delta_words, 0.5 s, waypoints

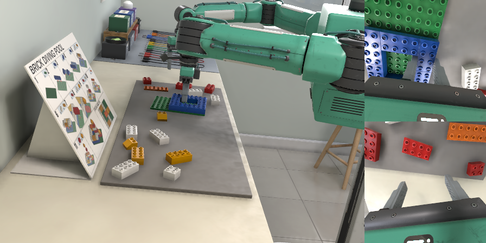R 34 434 1720, 0 100 0, -96 0 -30, 78. L 60 489 1492, 0 100 0, 9 0 100, 30. Base. Camera 523, 4 37 93, 99 -10 0

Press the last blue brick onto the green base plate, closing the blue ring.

R right 0 L near 1 tipaway 0 open 15 B500500500
